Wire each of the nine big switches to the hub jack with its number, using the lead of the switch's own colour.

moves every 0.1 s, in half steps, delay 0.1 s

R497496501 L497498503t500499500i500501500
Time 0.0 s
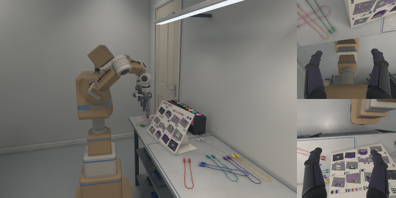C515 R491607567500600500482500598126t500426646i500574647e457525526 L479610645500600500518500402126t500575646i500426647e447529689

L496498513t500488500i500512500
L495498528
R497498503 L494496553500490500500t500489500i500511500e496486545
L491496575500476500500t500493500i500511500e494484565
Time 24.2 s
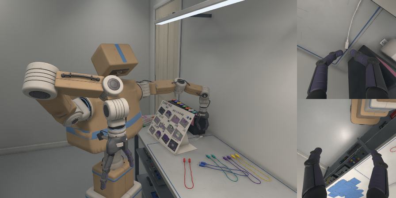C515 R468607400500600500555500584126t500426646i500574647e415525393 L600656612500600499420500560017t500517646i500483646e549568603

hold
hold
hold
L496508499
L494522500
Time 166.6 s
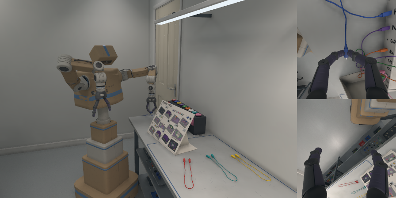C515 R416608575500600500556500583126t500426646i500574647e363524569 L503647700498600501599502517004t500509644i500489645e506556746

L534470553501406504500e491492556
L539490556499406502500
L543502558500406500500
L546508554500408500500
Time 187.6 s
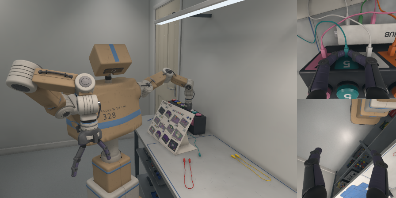C515 R442608415500600500569500572126t500426646i500574647e389524418 L577648645498600500471500596004t500510644i500490645e531554636

L502484501t500501500i500499500
L490468497t500503500i500498500
L482456492i500497500
L483444488t500503501i500495501
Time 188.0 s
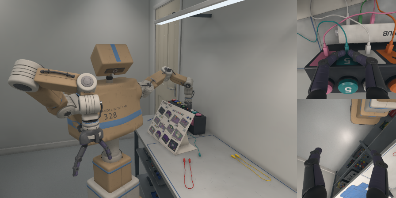C515 R443608415500600500569500572126t500426646i500574647e389524418 L577644644500600500471500596006t500512644i500489645e528551637

L493440475t500503501i500496501
L505442458500498500500t500503501i500496501
L521460440499492502500t500503501e522476476
L534478425498486499500e537484468
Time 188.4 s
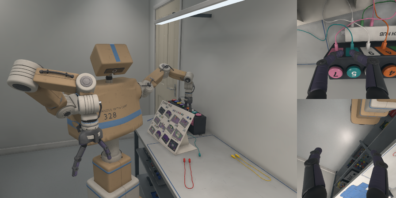C515 R442608415500600500569500572126t500426646i500574647e389524418 L577632637501600500470500595015t500516645i500485646e525545637

L542490421496478492500
L545494430495472482500
L550496436496468473500
L552498443496466467500
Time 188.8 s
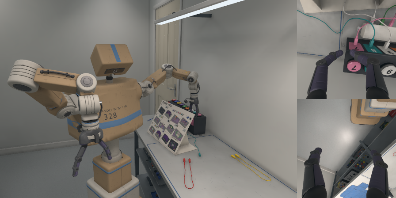C515 R442608415500600500569500572126t500426646i500574647e389524418 L588631621509600499454505588017t500517646i500484646e530545633

L557498445497462463500
L564496445501458458500
L568498446503456457500
L573498448504458459500
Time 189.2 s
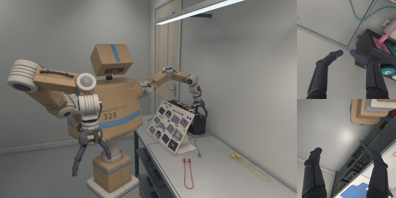C515 R442607415500600500569500572126t500426646i500574647e389524418 L602631609536593506433521572017t500517646i500484646e533551634

L571498453506464466500
L562500463506470475500
Re502498501 L542502473505480485500e542570453
L524500483503492490500e525524466
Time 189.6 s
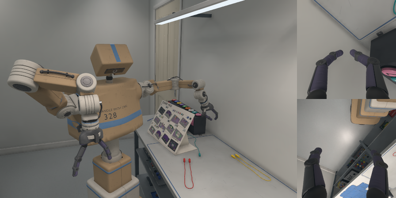C515 R443608415500600500569500572126t500426646i500574647e389524418 L618631600552583520423535554017t500517646i500484646e545568625

L511492491e512502481
L501496498503498499500e509504492
Le506504494
hold
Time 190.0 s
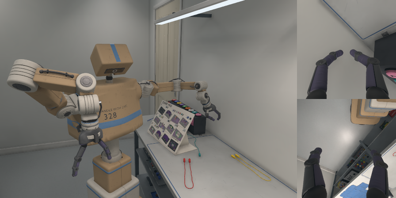C515 R442607415500600500569500572126t500426646i500574647e389524418 L621631598554581523423536553017t500517646i500484646e548571621

hold
L496496501 B495504501
B489509502
B488511502
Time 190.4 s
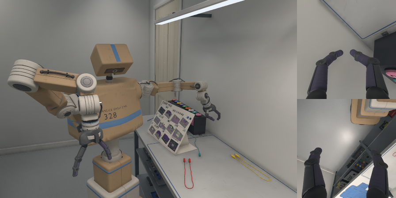C515 R442608416500600501569500572126t500426646i500574647e389524419 L620631600554581523423536553017t500517646i500484646e548571622

B493506501
hold
hold
hold
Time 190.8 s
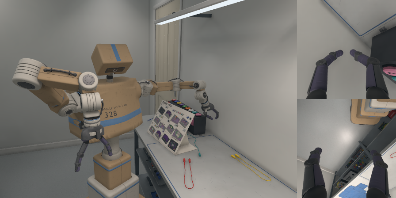C515 R442607421500600500569500573126t500426646i500574647e389524423 L620631605553581523423536552017t500517646i500484646e547571627

hold
hold
hold
hold
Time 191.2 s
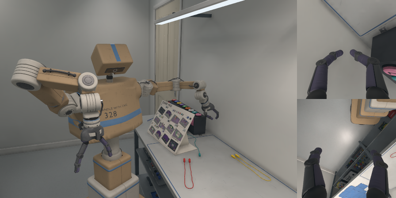C515 R442607421500600500569500573126t500426646i500574647e389524423 L620631605554581523423536552017t500517646i500484646e547571627

hold
hold
L492504487
Re506500500 L486512472e511500485
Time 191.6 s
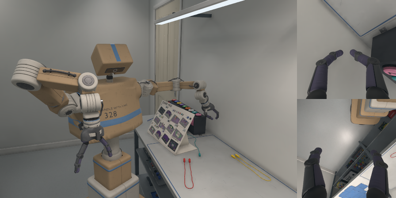C515 R442608420500600500569500573126t500426646i500574647e389524423 L619631604554581523423536552017t500517646i500484646e547571627

Re506500500 L480518456497498501500e516492476
L476520442493496502500e523492467
Re503502499 L472522437492492506500e526486458
L470518436488488511500e529476448
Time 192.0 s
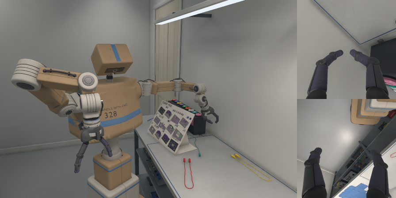C515 R442608420500600500569500573126t500426646i500574647e389524423 L615636593552583521421537549017t500517646i500484646e550570622

Re504498499 L472512437487484515500e528472444
L471510434484480518500e526476437
L468508423480474525500e524474430
L462504415476468530500e523470421
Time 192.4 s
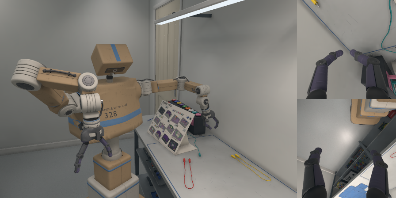C515 R442608421500600500569500573126t500426646i500574647e389524423 L609640578539590518411532534017t500517646i500484646e556565611

L461500410475464534500e518466418
L461498412475466534500e512472422
L459496410476468530500e507476425
L459496410480474525500
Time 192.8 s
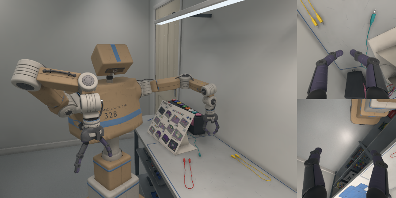C515 R442608420500600500569500573126t500426646i500574647e389524424 L601641558513599507401512505017t500517646i500484646e560558594

L460496414488484519500
L467498433494494511500
L477498453
L485498474
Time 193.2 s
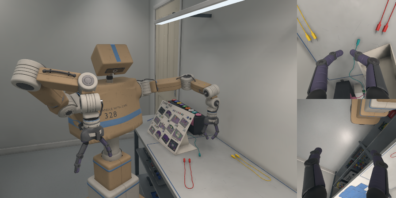C515 R442608420500600500569500573126t500426646i500574647e389524424 L594641541500600500400500494017t500517646i500484646e561557581

L492496491500500500500
hold
hold
hold
hold
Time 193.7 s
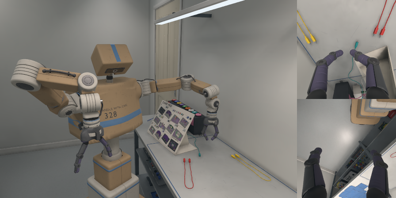C515 R442608420500600500569500573126t500426646i500574647e389524424 L593641539500600500400500494017t500517646i500484646e560557579

hold
L499498504
hold
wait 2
L490492491498508499500e497486489
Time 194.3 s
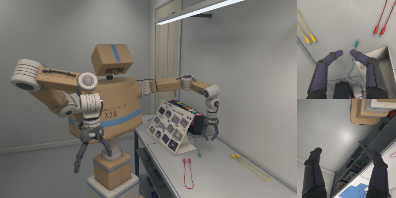C515 R442608420500600500569500573126t500426646i500574647e389524424 L593641539500600500400500494017t500517646i500484646e560557579

L483486482498522499500e496480486
L476484476498544499500e496484486
L474482471496566501500e496486486
L474482469493580502500e495482484
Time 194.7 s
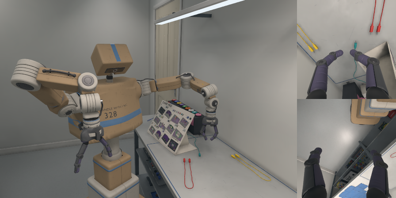C515 R442608420500600500569500573126t500426646i500574647e389524423 L589639534500600499402500519017t500517646i500484646e560554578

L476484471492588504500
L477486474492592504500
L476486476492594504500
L477490480494594505500
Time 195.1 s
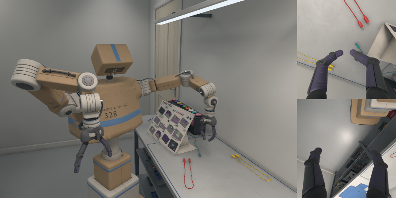C515 R442608420500600500569500573126t500426646i500574647e389524423 L584636527495600495435501576017t500517646i500484646e559550575

L476496484498596506500
L478506495498596506500
L485514508499596504500
L492516518499596502500e497506478
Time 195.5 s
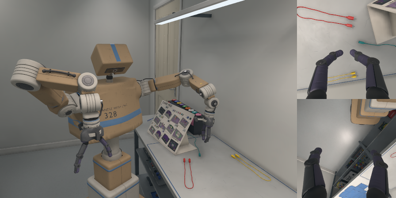C515 R442608420500600500569500573126t500426646i500574647e389524423 L580637525488599499502502600017t500517646i500484646e557548569

L495516523499594502500e498508480
L498518525500594500500e500510487
L500516525501594498500e500506494
L500518527499596497500e503508503
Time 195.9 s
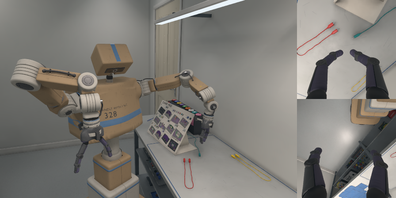C515 R442608420500600500569500573126t500426646i500574647e389524423 L580641530490599507567502574017t500517646i500484646e557549567

L502518528497596497500e507512517
L501520530494596498500e511520531
L500520532494594498500e511518539
L504524535492594498500e510520547
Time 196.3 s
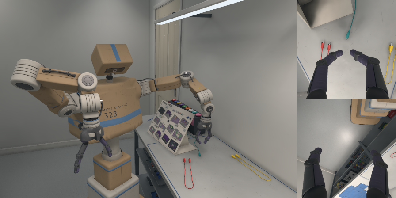C515 R442608420500600500569500573126t500426646i500574647e389524423 L580646536497600509599502510017t500517646i500484646e559552572

L502528534490586499500e510526556
L497536537491566501500e508532553
L494540534491542501500e505536544
L491536522495520503500e505534531
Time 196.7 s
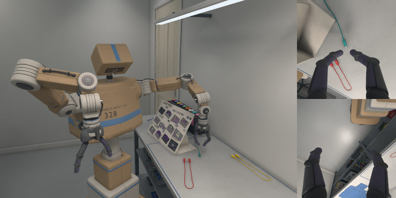C515 R442607420500600500569500573126t500426646i500574647e389524423 L581654543501600502589500455017t500517646i500484646e561557584

L490526512497506501500
L492512504
hold
L497496501
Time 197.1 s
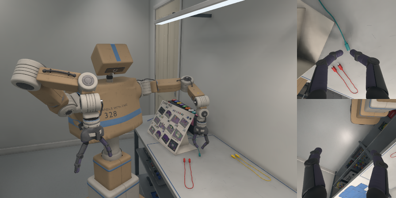C515 R442608420500600500569500573126t500426646i500574647e389524423 L579659545500600500587500450017t500517646i500484646e561562588

hold
L497498501
L498508499
L498520499500502500500
L498530499
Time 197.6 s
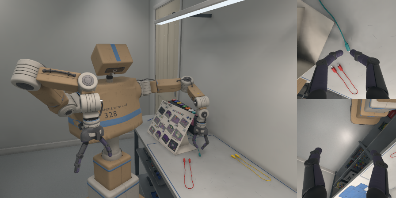C515 R442608420500600500569500573126t500426646i500574647e389524423 L579660545500600500587500450017t500517646i500484646e561563588

L496536499
L497534497498502499500
L498530499
L497520501
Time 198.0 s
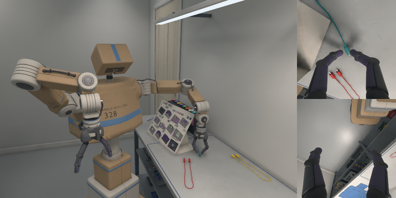C515 R442608420500600500569500573126t500426646i500574647e389524423 L579668545500600500586500449017t500517646i500484646e561567586

L497512501
L498506499
L497504501
hold
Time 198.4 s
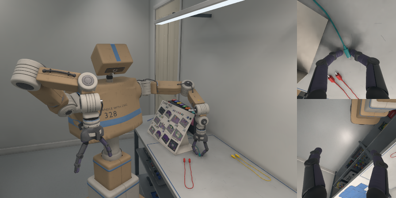C515 R442608420500600500569500573126t500426646i500574647e389524423 L579671545500600500586500449017t500517646i500484646e561569585

Lt500501501
Lt500496501i500503501
hold
Lt500495500i500504500
Lt500495500i500505500
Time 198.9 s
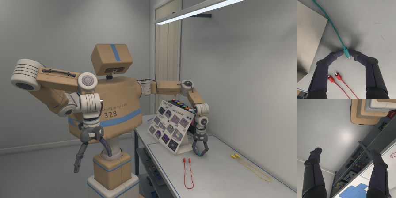C515 R442608420500600500569500573126t500426646i500574647e389524423 L579671544500600500586499449013t500515646i500485647e561569585

Lt500492497i500512496
Lt500478488i500532482
Lt500467478i500545465
Lt500471481i500541470
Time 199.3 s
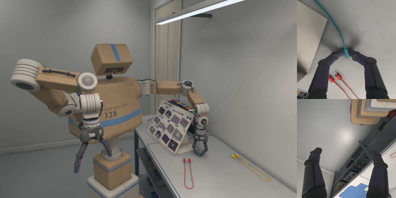C515 R442608420500600500569500573126t500426646i500574647e389524423 L579671544500600500586500449005t500510645i500489646e561569585

Lt500472483i500540472
hold
Lt500472483i500541471
L499498504t500468478i500545464
L505484510499500504500t500465475i500548459
L513468519498498508500i500549458
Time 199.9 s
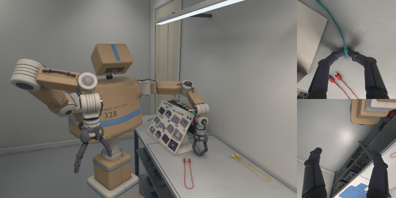C515 R442608420500600500569500573126t500426646i500574647e389524423 L579671544500600500586500449004t500510644i500489645e561569585

L517454526494498511500i500549457
L521444534491498514500
L523442541490494512500
L519444546489488509500
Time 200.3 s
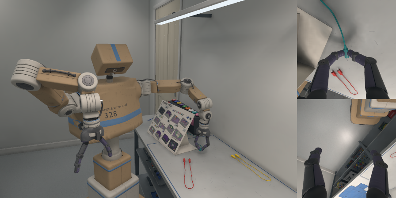C515 R442608420500600500569500573126t500426646i500574647e389524423 L583663550492600495586504450004t500509644i500489645e561565592

L517444552486484504500
L516446555484480499500
L512450561483474495500
L510454562484472491500
